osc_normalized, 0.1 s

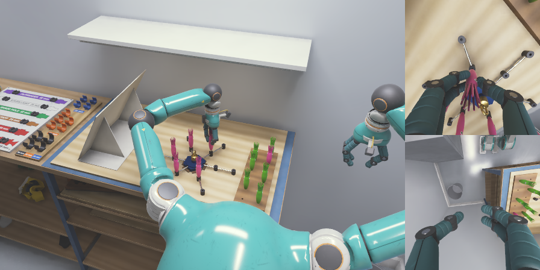R 359 -272 329, 16 1 -99, 0 100 1, 31, tips 0 -25 145, 12 24 147, -12 23 147. L 561 268 99, 1 1 -100, -74 -67 -1, 9, tips 0 14 144, 12 -12 146, -12 -12 146. Base. Camera -486 -124 975, 74 30 -60, 38 -92 0

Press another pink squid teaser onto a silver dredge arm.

[0.000, 0.000, 0.000, 0.000, 0.000, 0.000, 0.51, 0.000, 0.000, 0.000, 0.000, 0.000, 0.000, 0.000, 0.000, 0.000, 0.002, -0.002, -0.016, 0.000, 0.000, 0.000, 1.00, 0.000, 0.000, 0.000, 0.000, 0.000, 0.000, 0.000, 0.000, 0.000, 0.000, 0.000, 0.000]
